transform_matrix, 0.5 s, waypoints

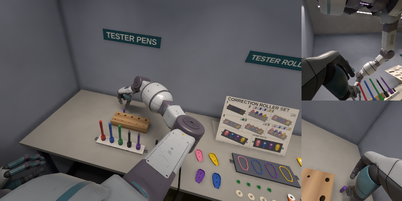R 853 23 928, 2 8 -100, 34 94 8, 13, tips 21 35 153, 23 81 155, 8 54 93. L 292 177 966, 78 -57 -26, -21 15 -96, 30, tips 22 -33 154, 30 -83 155, 6 -84 154. Base. Camera 74 -304 1598, 79 13 -60, 23 -97 8
right matrix: -0.942 0.336 0.020 0.853 0.336 0.938 0.079 0.023 0.008 0.082 -0.997 0.928; gripper: 0.013; thumb: 0.021 0.035 0.153; index: 0.023 0.081 0.155; middle: 0.008 0.054 0.093
left matrix: -0.591 -0.214 0.778 0.292 -0.807 0.152 -0.571 0.177 0.004 -0.965 -0.262 0.966; gripper: 0.030; thumb: 0.022 -0.033 0.154; index: 0.030 -0.083 0.155; middle: 0.006 -0.084 0.154
base: 0.000 0.000 0.000

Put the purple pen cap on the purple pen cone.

right matrix: -0.942 0.336 0.023 0.854 0.337 0.938 0.080 0.025 0.006 0.083 -0.997 0.871
left matrix: -0.591 -0.214 0.778 0.293 -0.807 0.151 -0.571 0.177 0.005 -0.965 -0.262 0.966; index: 0.030 -0.083 0.154; middle: 0.006 -0.083 0.154
